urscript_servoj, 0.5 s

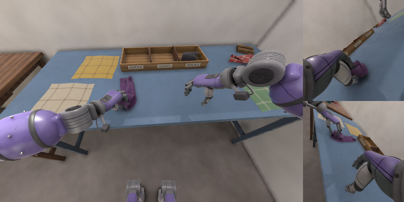R joints 77 70 -50 126 75 -60 5, 451 -191 102, 0 0 -100, 70 72 0, 62, tips 15 8 125, 21 86 125, 4 86 126, -13 86 122. L joints 63 66 -66 131 1 -40 66, 471 143 27, 36 -17 -92, -83 39 -40, 20, tips 16 -34 122, 21 -67 124, 4 -71 124, -12 -70 122. Torso joints 363. Base. Head 0 54. Camera 179 0 452, 59 0 -81, 0 -100 0
servoj([1.3494, 1.2191, -0.8662, 2.1951, 1.3075, -1.0471, 0.0829]) # right
rq_move(89) # right
set_thumb([0.015, 0.008, 0.125]) # right
set_index([0.021, 0.086, 0.125]) # right
set_middle([0.004, 0.086, 0.126]) # right
set_ring([-0.013, 0.086, 0.122]) # right
servoj([1.1043, 1.1586, -1.1475, 2.2784, 0.0111, -0.7052, 1.1575]) # left
rq_move(203) # left
set_thumb([0.016, -0.034, 0.122]) # left
set_index([0.021, -0.067, 0.124]) # left
set_middle([0.004, -0.071, 0.124]) # left
set_ring([-0.012, -0.070, 0.122]) # left
set_torso([0.363])
set_base([0.000, 0.000, 0.0000])
set_head([-0.0006, 0.9426])

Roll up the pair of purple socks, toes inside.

servoj([1.1263, 1.1478, -1.1573, 2.2679, 0.0519, -0.7162, 1.1296]) # left
rq_move(243) # left
set_thumb([0.016, -0.042, 0.120]) # left
set_index([0.021, -0.060, 0.123]) # left
set_middle([0.004, -0.064, 0.123]) # left
set_ring([-0.012, -0.063, 0.122]) # left
set_base([0.000, 0.000, 0.0001])
set_head([-0.0018, 0.9422])
